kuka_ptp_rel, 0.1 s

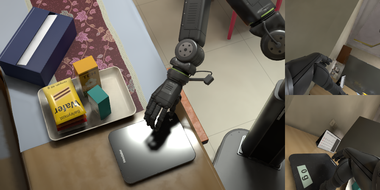R joints 40 128 -51 135 -138 21 -96, 410 -435 75, 42 3 -91, 88 -23 40, 72, tips 12 -3 104, 17 81 106, 4 82 105, -11 82 102, -23 83 89. L joints 45 40 -8 142 -116 55 -89, 401 71 271, 7 -99 -13, -93 -2 -37, 81, tips 13 10 103, 18 -89 104, 3 -89 105, -11 -90 102, -24 -88 86. Torso joints 888. Camera 867 -301 1024, -46 -20 -86, -40 92 0

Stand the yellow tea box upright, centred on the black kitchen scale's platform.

R: PTP_REL {A1 -0.57, A2 1.68, A3 0.92, A4 -0.88, A5 2.44, A6 0.63, A7 0.94}
R: GRIP(72.8)
L: PTP_REL {A1 0.07, A2 -0.04, A3 -0.08, A4 -0.04, A5 -0.05, A6 0.03, A7 0.02}
